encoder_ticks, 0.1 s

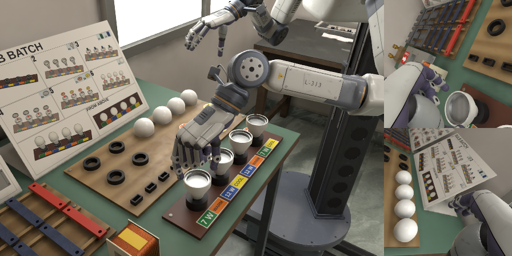R joints 14 13 -46 128 -3 -75 25, 449 30 987, 30 16 -94, 83 44 34, 96, tips 15 -12 123, 21 106 124, 4 106 125, -13 107 122, -28 104 102. L joints -5 50 11 102 26 -71 26, 478 552 924, -5 16 -99, -91 -42 -2, 40, tips 15 -9 124, 15 -84 126, 6 -44 73, -10 -40 63, -22 -40 57. Torso joints 782. Base. Camera 489 1061 1358, 0 -84 -55, -100 -1 1
2208,2193,1526,3502,2019,1191,2332,96,15,-12,123,21,106,124,4,106,125,-13,107,122,-28,104,102,1993,2616,2172,3212,2342,1238,2346,40,15,-9,124,15,-84,126,6,-44,73,-10,-40,63,-22,-40,57,782,0,0,2048

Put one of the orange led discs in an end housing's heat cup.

2208,2193,1527,3502,2019,1192,2332,96,15,-12,123,21,106,124,4,106,125,-13,107,122,-28,104,102,2008,2620,2166,3259,2358,1189,2355,24,15,-21,124,15,-73,126,6,-44,75,-10,-40,66,-21,-39,59,782,0,0,2048
